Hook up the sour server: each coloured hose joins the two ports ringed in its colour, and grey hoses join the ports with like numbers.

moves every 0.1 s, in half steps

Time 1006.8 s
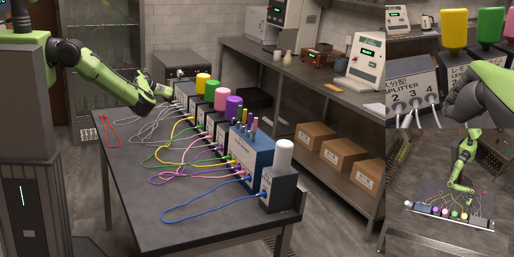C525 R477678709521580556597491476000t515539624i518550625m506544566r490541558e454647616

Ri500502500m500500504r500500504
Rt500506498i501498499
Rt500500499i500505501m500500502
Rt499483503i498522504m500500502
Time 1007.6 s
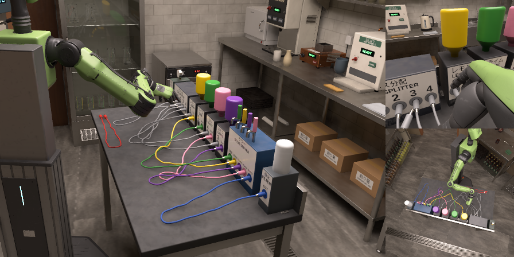C525 R477678710521580556597491476060t515496625i516599626m506544574r490540565e454647616

Rt500490497r500500501
Rt500497499i500503499
hold
Ri499500500
hold
Rt501501500i500499500
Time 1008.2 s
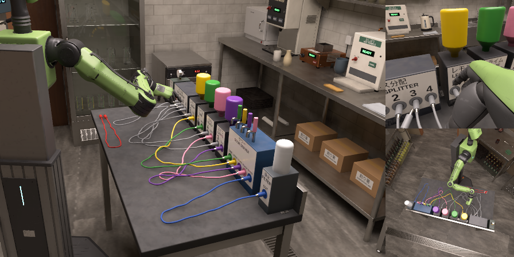C525 R477678710521580556597491476073t515487623i515607623m506544574r490540566e454647616

hold
B498500496
B492500484
B486500473
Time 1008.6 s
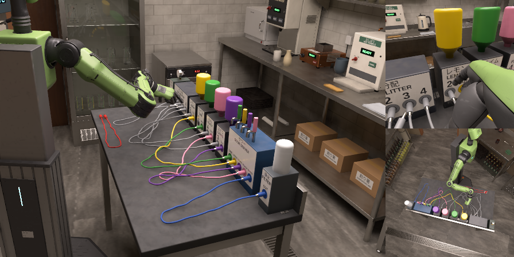C525 R480678704523581555596491474072t515488623i516606623m506544574r490540566e454647612

B486500472
B492500484
hold
hold
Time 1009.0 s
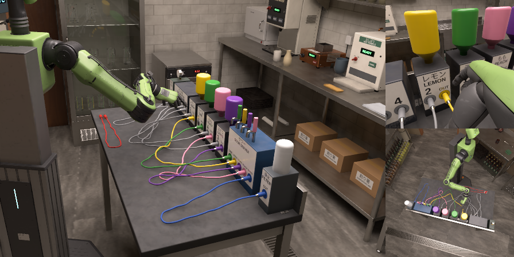C525 R484678694525580554595491470072t515488623i516606623m506544574r490540566e455647602

hold
hold
hold
hold
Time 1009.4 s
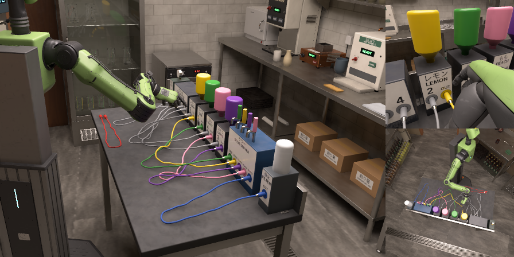C525 R484678695525580554595491470072t515488623i516606623m506544574r490540566e455647603

hold
hold
hold
hold
